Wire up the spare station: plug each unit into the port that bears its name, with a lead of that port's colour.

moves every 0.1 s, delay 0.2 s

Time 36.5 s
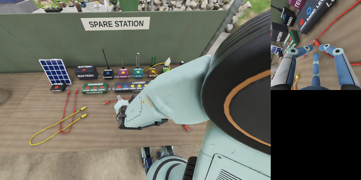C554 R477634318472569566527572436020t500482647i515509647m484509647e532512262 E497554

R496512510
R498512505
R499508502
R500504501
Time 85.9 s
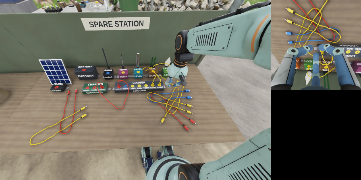C554 R557604333514599499413513547020t500482647i516509647m484509647e553507254 E497554

R525526474485495473500
R525531475485495475500
R523537477488497482500
R520541479492498490500
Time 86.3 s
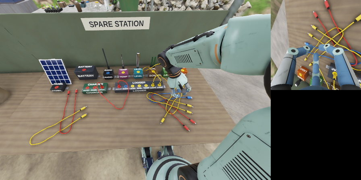C554 R569612321553583483424556534020t500482647i516509647m484509647e550510262 E497554

R514538485
R507530493
R503519497500500500500
R501508499
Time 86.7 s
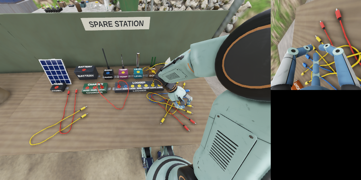C554 R578627312568570476434572523020t500482647i516509647m484509647e548516275 E497554

R500503499
hold
hold
hold
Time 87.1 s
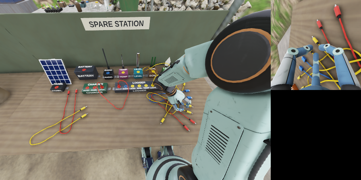C554 R579633312568569476435572523020t500482647i516509647m484509647e547518278 E497554

R506506497500503500500
R512511494500506500500
R515513493
R514511494
